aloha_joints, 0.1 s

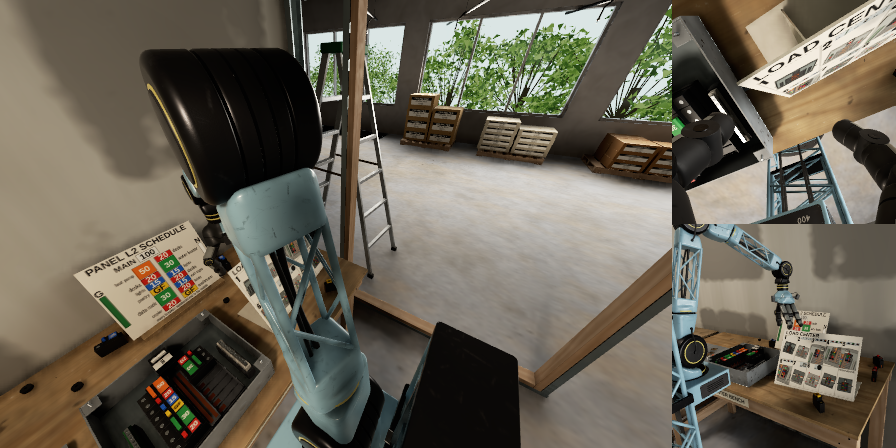R joints -2 9 -20 113 0 62 100, 548 -155 311, -8 -4 -100, -45 -89 7, 86, tips 0 -55 176, 30 122 160, 0 53 178, -30 123 159. Torso joints 526. Base. Camera -13 128 836, 44 -70 -56, -84 -54 0
[-0.043, 0.155, -0.352, 1.980, -0.007, 1.078, 1.739, 0.56, 0.000, -0.055, 0.176, 0.030, 0.122, 0.160, 0.000, 0.053, 0.178, -0.030, 0.123, 0.159, 0.526, 0.000, 0.000, 0.000]

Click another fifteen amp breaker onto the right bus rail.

[-0.035, 0.297, -0.363, 1.807, 0.069, 1.146, 1.875, 0.57, 0.000, -0.056, 0.176, 0.030, 0.125, 0.157, 0.000, 0.054, 0.178, -0.030, 0.125, 0.156, 0.526, 0.000, 0.000, -0.001]
